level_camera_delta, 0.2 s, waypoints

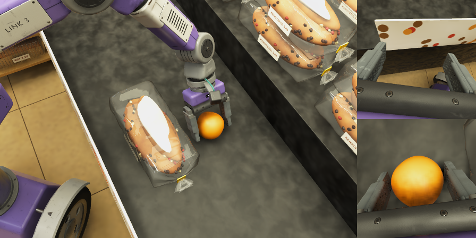R 117 779 444, 25 86 -45, -87 0 -49, 86. L -520 603 766, 78 61 13, 19 -4 -98, 94. Camera 805, 3 86 52, 100 -4 0

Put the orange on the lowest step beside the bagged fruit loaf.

R500500500500500500476
